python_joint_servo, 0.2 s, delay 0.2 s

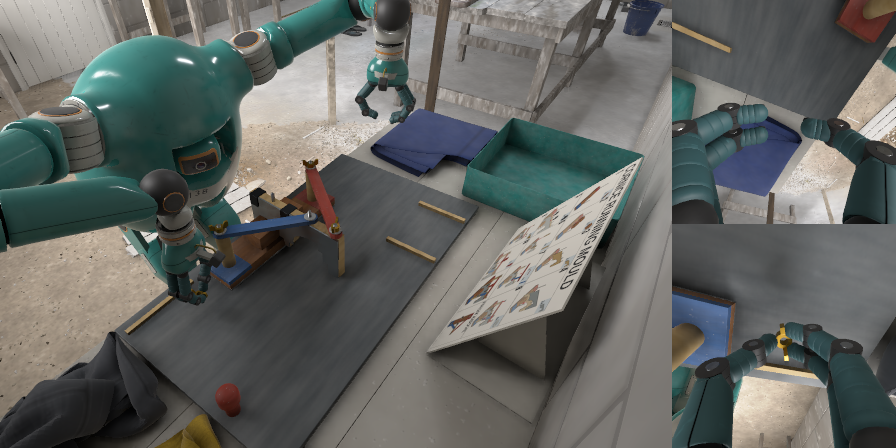R joints 121 88 -96 141 -88 74 -28, 352 -230 58, 0 -3 -100, 28 -96 3, 6, tips 0 -15 145, 12 8 147, -12 9 147. L joints 113 96 -65 117 -69 98 -109, 428 304 204, 0 -1 -100, -94 -35 1, 28, tips 0 24 129, 12 -22 131, -12 -22 131. Torso joints 376. Base. Camera 871 -473 686, -45 59 -67, 81 59 -2
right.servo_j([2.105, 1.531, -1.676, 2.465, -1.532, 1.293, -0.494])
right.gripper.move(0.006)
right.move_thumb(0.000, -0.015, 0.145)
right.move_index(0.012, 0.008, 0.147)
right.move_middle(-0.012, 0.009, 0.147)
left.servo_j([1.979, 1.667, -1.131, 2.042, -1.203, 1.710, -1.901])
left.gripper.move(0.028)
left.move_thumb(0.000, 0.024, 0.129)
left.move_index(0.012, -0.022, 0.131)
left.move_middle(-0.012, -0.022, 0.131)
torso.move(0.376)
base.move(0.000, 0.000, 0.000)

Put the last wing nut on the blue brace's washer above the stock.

right.servo_j([2.309, 1.431, -1.579, 2.365, -1.262, 1.419, -0.518])
right.gripper.move(0.000)
right.move_thumb(0.000, -0.008, 0.143)
right.move_index(0.012, 0.003, 0.145)
right.move_middle(-0.012, 0.004, 0.144)
left.servo_j([1.979, 1.668, -1.131, 2.042, -1.203, 1.710, -1.902])
left.gripper.move(0.029)
left.move_thumb(0.000, 0.023, 0.129)
